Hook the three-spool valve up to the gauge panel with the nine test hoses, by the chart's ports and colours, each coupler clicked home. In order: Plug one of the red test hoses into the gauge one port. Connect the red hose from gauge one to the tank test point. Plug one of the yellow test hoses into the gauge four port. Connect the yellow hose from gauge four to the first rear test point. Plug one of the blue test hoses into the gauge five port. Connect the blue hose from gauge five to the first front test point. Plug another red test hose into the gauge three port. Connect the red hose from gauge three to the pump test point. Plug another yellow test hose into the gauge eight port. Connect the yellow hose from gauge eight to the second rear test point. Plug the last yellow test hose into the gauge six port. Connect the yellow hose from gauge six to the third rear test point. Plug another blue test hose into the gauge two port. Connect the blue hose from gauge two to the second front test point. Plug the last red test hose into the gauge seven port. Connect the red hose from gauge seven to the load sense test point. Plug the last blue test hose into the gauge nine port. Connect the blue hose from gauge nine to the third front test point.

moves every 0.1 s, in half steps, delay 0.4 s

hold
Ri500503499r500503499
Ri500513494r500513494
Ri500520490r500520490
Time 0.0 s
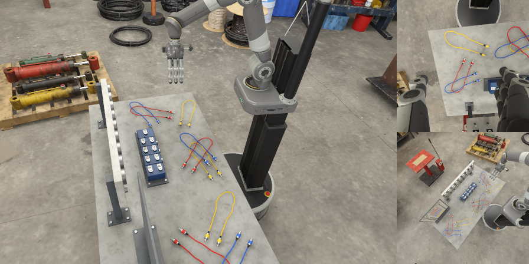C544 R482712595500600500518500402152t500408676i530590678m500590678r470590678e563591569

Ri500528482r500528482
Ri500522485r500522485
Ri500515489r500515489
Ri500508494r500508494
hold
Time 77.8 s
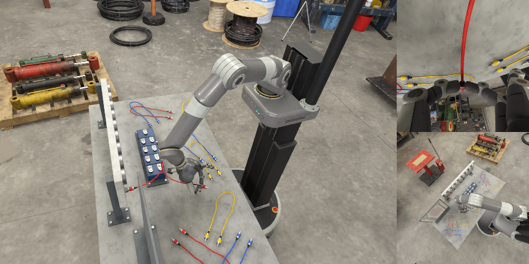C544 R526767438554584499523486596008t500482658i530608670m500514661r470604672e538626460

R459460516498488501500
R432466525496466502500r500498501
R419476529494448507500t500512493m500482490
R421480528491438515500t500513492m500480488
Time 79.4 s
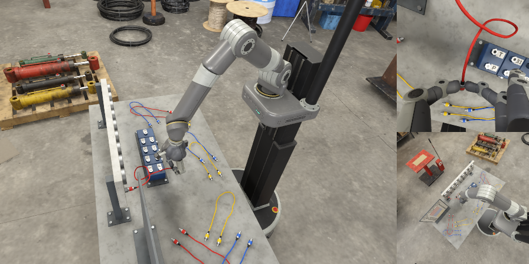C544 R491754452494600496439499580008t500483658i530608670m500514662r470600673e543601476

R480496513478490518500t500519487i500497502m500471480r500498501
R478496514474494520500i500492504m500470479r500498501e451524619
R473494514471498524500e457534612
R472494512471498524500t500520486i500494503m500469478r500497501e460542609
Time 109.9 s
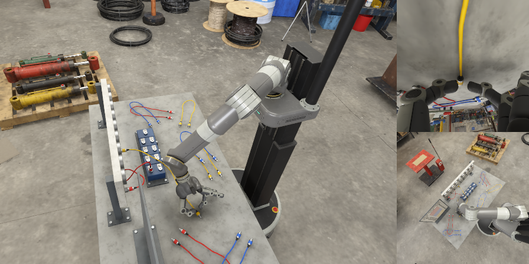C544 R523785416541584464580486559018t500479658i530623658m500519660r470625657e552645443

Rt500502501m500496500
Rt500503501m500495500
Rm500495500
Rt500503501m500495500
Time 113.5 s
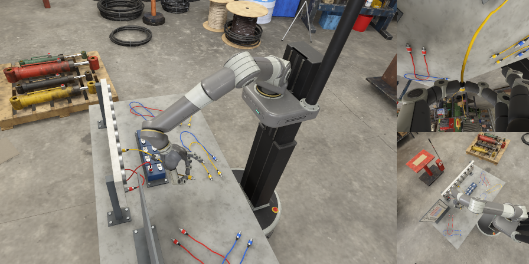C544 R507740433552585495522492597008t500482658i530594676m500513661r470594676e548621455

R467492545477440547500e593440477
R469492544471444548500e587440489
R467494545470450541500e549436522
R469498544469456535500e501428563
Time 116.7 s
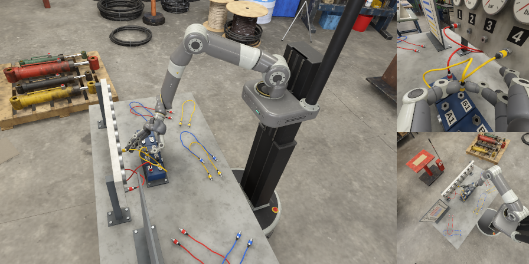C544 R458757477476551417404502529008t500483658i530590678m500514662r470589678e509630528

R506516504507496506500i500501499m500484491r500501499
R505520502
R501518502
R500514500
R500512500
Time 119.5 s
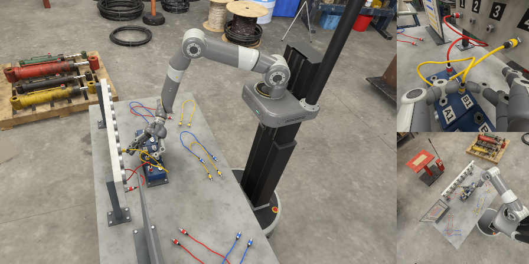C544 R458764477476552418404499527013t500480658i530595676m500517662r470594676e508636528

Rt500513491i500494505m500477485r500494505
R500500500t500518487i500493506m500471478r500493506
R500504500t500518488i500492506m500472479r500492506
R500508500t500518489i500492506r500492506
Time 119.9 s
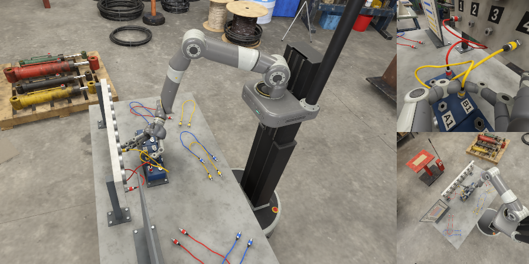C544 R457764476476550417404500528004t500485658i530624658m500512661r470624658e507636528

R501512502500500500500t500517490i500492506m500473481r500492506
R501518502i500492505r500492505
R501520502i500492505r500492505
R500522500i500492505r500493505
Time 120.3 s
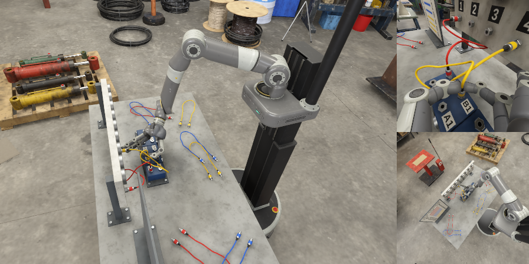C544 R457764475476550417404500528000t500486656i530618663m500509659r470618663e507637528

R500524500i500492505r500492505
R498522501r500495503
Ri500496502r500501499
Ri500499500r500501499
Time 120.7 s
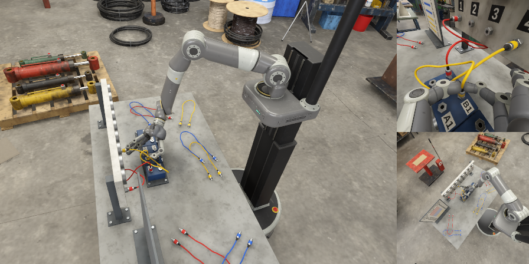C544 R457765475476550417404500528000t500486656i530607670m500509658r470607670e507638528

Rr500499500
Ri500498500
Ri500497501r500497501
R500512504i500496502r500496502
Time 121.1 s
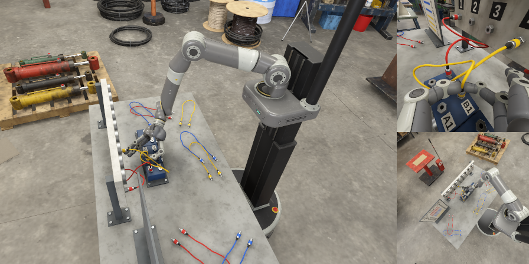C544 R457766475476550417404500528000t500486656i530600675m500509658r470601674e507639528

R500506504
R500500504i500498501r500496502
R500496504
R500496504
hold
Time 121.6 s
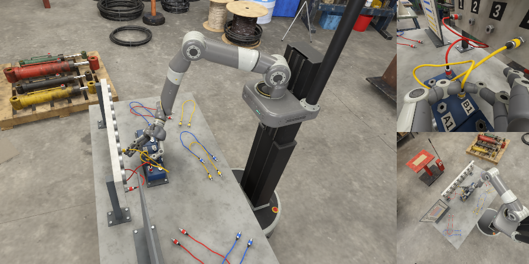C544 R457766475476550417404500528000t500486656i530597675m500509658r470599674e507638528

R499496503
hold
hold
Rt500512493i500508496m500481487r500507496
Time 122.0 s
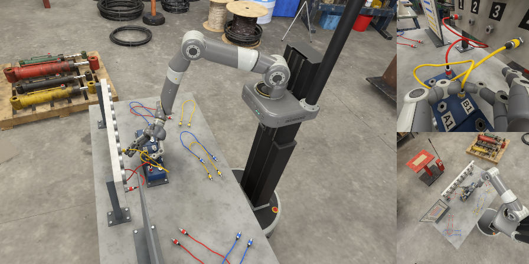C544 R457765475476550417404500528000t500486656i530595676m500509659r470596676e507637528

Rt500501498i500519490m500497496r500517490
Rt500493501i500523486m500509500r500523485
Rt500492502i500520486m500511501r500520487
Rt500492501i500512490m500511501r500514490
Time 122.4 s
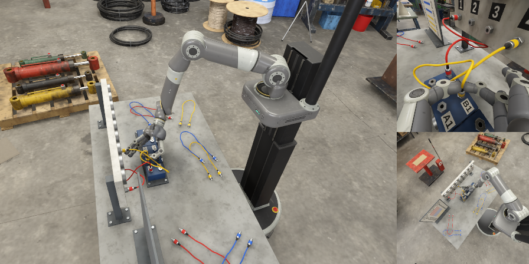C544 R457765475476550417404500528000t500486656i530595676m500509659r470596676e507638528

Rt500495501i500510492m500506501r500508493
Rt500499500i500509492m500501500
R503498501i500505496m500499500r500502498
R507480517r500505496e505480502
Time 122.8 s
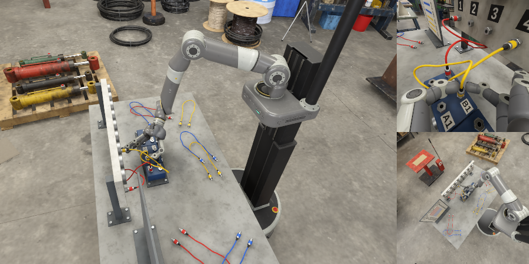C544 R457765476476550417404500528013t500480658i530616664m500517659r470619662e507637528

R512460532501500497500r500505496e511460504
R512442532510500478500
R510432524518498457500i500502498
R510426513524498450500i500502498
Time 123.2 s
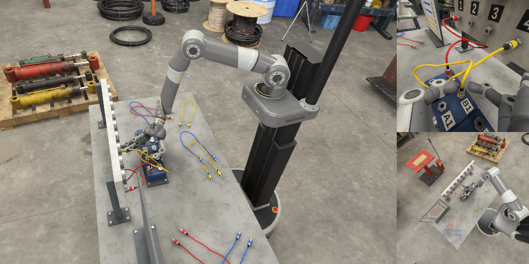C544 R458764476476550417404500528019t500478658i530625656m500520660r470621661e507637528

R511426506527498451500
R518432492518500466500
R529442476507498486500i500503497
R550442454500494496500
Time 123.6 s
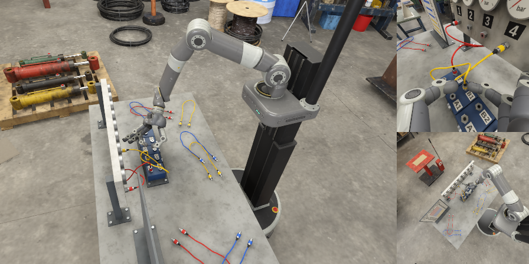C544 R460751483487561422406517529018t500478658i530623659m500519660r470624658e511623524

R570436435498490494500
R582440423497488488500e550446461
R585448419500486480500
R582458418505484472500
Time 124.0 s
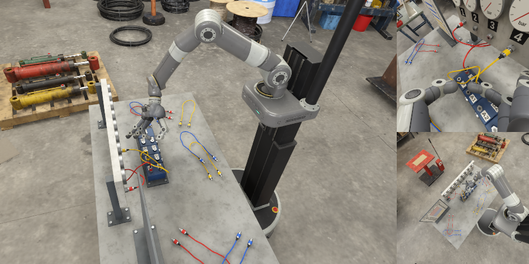C544 R466737480501570429411532531018t500478658i530623659m500519660r470624658e519609513

R580464419509482466500
R579474420517480464500
R577482421523480464500
R578488418529480466500
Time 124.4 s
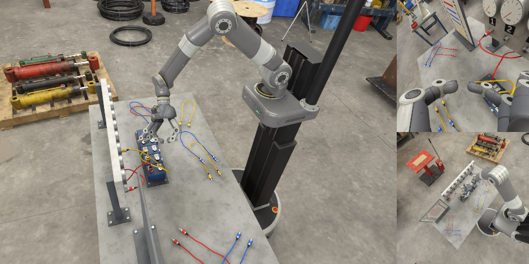C544 R484725463514569429412542524018t500478658i530622659m500519660r470624658e530597505

R578494418536478471500
R580500419540476476500e536522412
R580506417542478482500e541528408
R580512417545478489500
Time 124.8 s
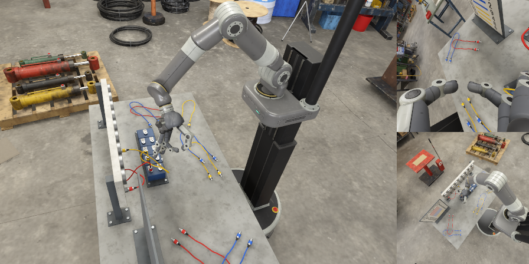C544 R502719446541571443423561520018t500478658i530622659m500519660r470624658e537595494

R580518419547478497500
R581526421547482503500
R579534422548484510500
R577544425547486517500
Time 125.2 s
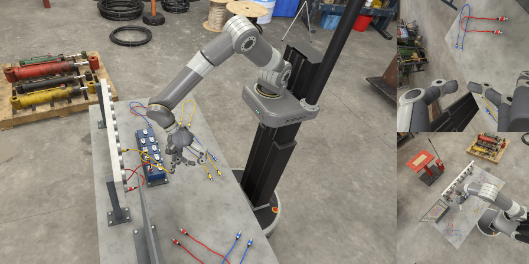C544 R520719429560576474430565529018t500478658i530622659m500519660r470624658e545599476

R576554428544488522500
R573562433542492527500
R569570437539494533500
R566578441534496538500
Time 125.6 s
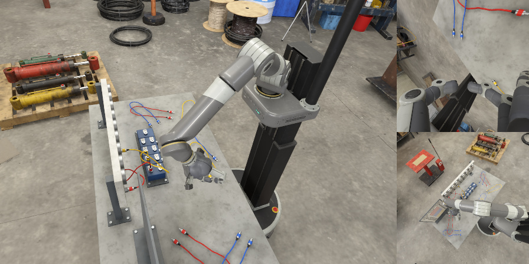C544 R537726413558581512423549541018t500478658i530622659m500519660r470623658e557609456

R561584445528500538500
R558592448518500536500
R554596453508498529500
R539588465504496518500
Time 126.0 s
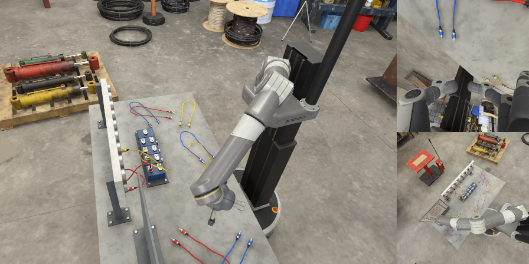C544 R552740399538583541413516547018t500478658i530622659m500519660r470623658e574627438

R525576478500498509500
R510554487
R502534495496500500500
R497518499
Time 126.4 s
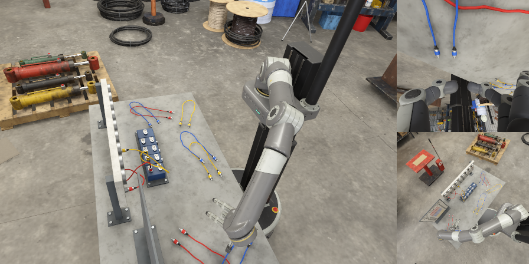C544 R565760388516583553412488546018t500478658i530622659m500519660r470623658e589651430

R498510501
hold
hold
hold
